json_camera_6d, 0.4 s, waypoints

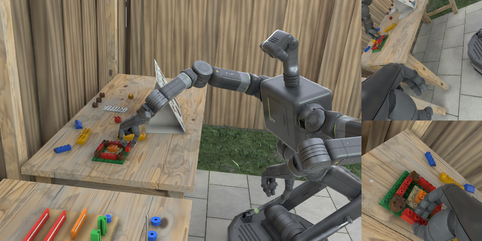R -214 98 1487, -7 92 38, -99 -11 7, 10, tips 16 33 124, 24 59 125, 7 58 125, -10 43 56, -22 42 50. L 293 231 1108, -6 92 38, 53 36 -77, 28, tips 15 -25 124, 24 -68 125, 6 -68 125, -10 -40 66, -21 -39 60. Base. Camera 724, 6 -92 -38
{"right": {"position": [-0.214, 0.098, 1.487], "rotation": [-0.109, 0.370, -0.923, -0.991, -0.107, 0.075], "gripper": 0.010, "thumb": [0.016, 0.033, 0.124], "index": [0.024, 0.059, 0.125], "middle": [0.007, 0.058, 0.125], "ring": [-0.010, 0.043, 0.056], "little": [-0.022, 0.042, 0.050]}, "left": {"position": [0.293, 0.231, 1.108], "rotation": [0.845, -0.153, 0.512, 0.531, 0.355, -0.770], "gripper": 0.028, "thumb": [0.015, -0.025, 0.124], "index": [0.024, -0.068, 0.125], "middle": [0.006, -0.068, 0.125], "ring": [-0.010, -0.040, 0.066], "little": [-0.021, -0.039, 0.060]}, "base": [0.000, 0.000, 0.000]}

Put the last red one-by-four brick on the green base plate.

{"right": {"position": [-0.215, 0.111, 1.493], "rotation": [-0.109, 0.370, -0.923, -0.992, -0.107, 0.075], "gripper": 0.000, "thumb": [0.017, 0.054, 0.116], "index": [0.021, 0.048, 0.121], "middle": [0.006, 0.047, 0.120], "ring": [-0.011, 0.043, 0.055], "little": [-0.022, 0.042, 0.050]}, "left": {"position": [0.294, 0.231, 1.108], "rotation": [0.845, -0.153, 0.512, 0.531, 0.356, -0.769], "gripper": 0.028, "thumb": [0.015, -0.025, 0.124], "index": [0.024, -0.068, 0.125], "middle": [0.006, -0.068, 0.125], "ring": [-0.010, -0.040, 0.066], "little": [-0.021, -0.039, 0.060]}, "base": [0.000, 0.000, 0.000]}
